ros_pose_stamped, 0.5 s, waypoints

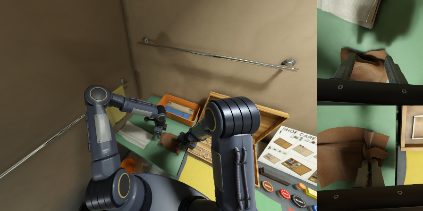R 397 -43 30, 7 25 -97, -25 -93 -26, 5. L 431 115 61, 0 0 -100, 100 -3 0, 55. Base. Head 15 45. Camera 52 22 735, 68 18 -71, 26 -97 0
right_pose: {position: {x: 0.3975, y: -0.0432, z: 0.0298}, orientation: {x: -0.983, y: 0.129, z: -0.018, w: 0.127}}
right_gripper: {position: 0.0047}
left_pose: {position: {x: 0.4313, y: 0.1148, z: 0.0607}, orientation: {x: -0.718, y: -0.696, z: -0.001, w: 0.001}}
left_gripper: {position: 0.0548}
base: {forward: 0.0000, left: 0.0000, turn_left: 0.000}
head: {pan: 0.260, tilt: 0.787}

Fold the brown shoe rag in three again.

right_pose: {position: {x: 0.3978, y: -0.0435, z: 0.0298}, orientation: {x: -0.983, y: 0.130, z: -0.018, w: 0.127}}
right_gripper: {position: 0.0000}
left_pose: {position: {x: 0.4294, y: 0.1130, z: 0.0508}, orientation: {x: -0.794, y: -0.608, z: 0.000, w: 0.001}}
base: {forward: 0.0003, left: 0.0002, turn_left: 0.000}
head: {pan: 0.263, tilt: 0.786}
